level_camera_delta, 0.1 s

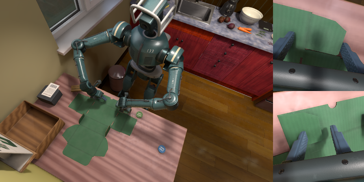R -175 1016 534, 44 90 4, 84 -39 -36, 46. L -3 1030 458, 3 98 22, 92 6 -40, 92. Base. Camera 1047, 8 85 52, 100 -9 0

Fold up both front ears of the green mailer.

R500504499500500499501 L494488503502500505495 B500500500
